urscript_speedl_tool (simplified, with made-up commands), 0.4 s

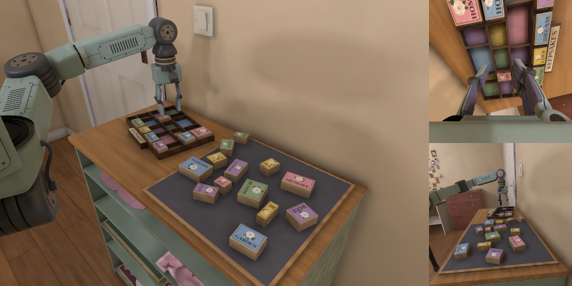R -152 406 870, 0 100 0, -91 0 -42, 48. Base. Camera 494, 0 53 84, 100 0 0

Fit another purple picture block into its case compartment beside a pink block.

speedl(in_tool([0.208, -0.056, -0.001, -0.01, -0.01, 0.60]), a=5)
rq_move(152)
set_base([0.000, 0.000, 0.000])
